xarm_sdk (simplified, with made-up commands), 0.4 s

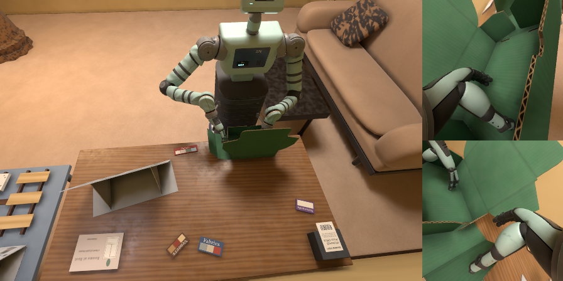R 430 -206 891, 12 0 -99, 88 47 10, 81, tips 13 -11 103, 18 89 104, 3 90 105. L 434 32 779, 2 -1 -100, -81 59 -2, 81, tips 14 8 103, 18 -89 104, 3 -90 105. Base. Camera 1025 -322 1769, -54 7 -84, 10 99 2
right.set_servo_cartesian([430.0, -206.5, 891.4, 174.0, 3.5, 117.9])
right.set_gripper_position(850)
right.move_thumb(13.2, -10.8, 103.1)
right.move_index(17.7, 89.2, 104.0)
right.move_middle(3.2, 89.8, 105.3)
left.set_servo_cartesian([434.3, 32.2, 779.0, -178.6, 0.1, -125.8])
left.set_gripper_position(850)
left.move_thumb(13.9, 7.8, 102.5)
left.move_index(18.0, -88.9, 103.9)
left.move_middle(3.2, -89.6, 104.9)
base.move(0.0, 0.0, 0.0)

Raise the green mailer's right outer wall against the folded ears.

right.set_servo_cartesian([429.7, -232.3, 888.9, 168.7, -0.1, 133.9])
right.set_gripper_position(847)
right.move_thumb(13.1, -11.0, 103.7)
right.move_index(17.7, 89.5, 104.7)
right.move_middle(3.2, 89.8, 105.6)
left.set_servo_cartesian([434.5, 32.5, 772.0, -179.6, 0.0, -125.8])
left.move_thumb(12.4, 5.7, 103.1)
left.move_middle(3.1, -90.9, 106.3)
